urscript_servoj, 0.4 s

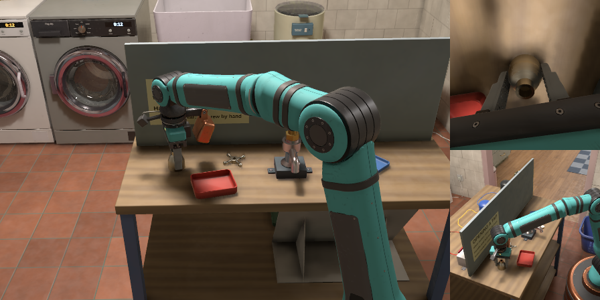R joints -16 14 92 0 74 116, 759 207 874, 0 0 -100, 99 -17 0, 48. Camera -412 582 1646, 78 -35 -52, -42 -91 -2
servoj([-0.2874, 0.2395, 1.6059, 0.0020, 1.2924, 2.0243])
rq_move(145)

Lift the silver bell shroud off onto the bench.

servoj([-0.2865, 0.2398, 1.6063, 0.0015, 1.2929, 2.0236])
rq_move(82)
